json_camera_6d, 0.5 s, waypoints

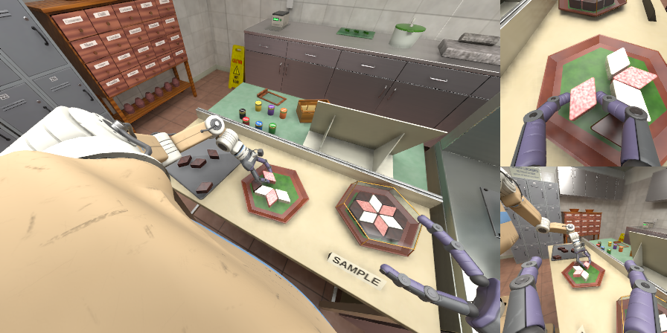R 295 145 307, -59 -59 55, 81 -45 38, 126, tips 0 -74 146, 0 74 147. L 78 41 721, 70 59 40, -31 75 -58, 35, tips 0 26 146, 0 -26 146. Base. Head 44 52. Camera 631, 0 -61 -79
{"right": {"position": [0.295, 0.145, 0.307], "rotation": [-0.026, -0.666, -0.745, 0.808, -0.453, 0.377], "gripper": 0.126, "thumb": [0.000, -0.074, 0.146], "index": [0.000, 0.074, 0.147]}, "left": {"position": [0.078, 0.041, 0.721], "rotation": [0.644, -0.288, -0.709, -0.307, 0.751, -0.584], "gripper": 0.035, "thumb": [0.000, 0.026, 0.146], "index": [0.000, -0.026, 0.146]}, "base": [0.000, 0.000, 0.000], "head": [0.765, 0.909]}

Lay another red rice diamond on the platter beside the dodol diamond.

{"right": {"position": [0.294, 0.145, 0.307], "rotation": [-0.026, -0.666, -0.746, 0.808, -0.453, 0.376], "gripper": 0.126, "thumb": [0.000, -0.074, 0.146], "index": [0.000, 0.074, 0.147]}, "left": {"position": [0.078, 0.044, 0.725], "rotation": [0.646, -0.286, -0.708, -0.306, 0.753, -0.583], "gripper": 0.045, "thumb": [0.000, 0.030, 0.146], "index": [0.000, -0.030, 0.147]}, "base": [0.000, 0.000, 0.000], "head": [0.757, 0.907]}
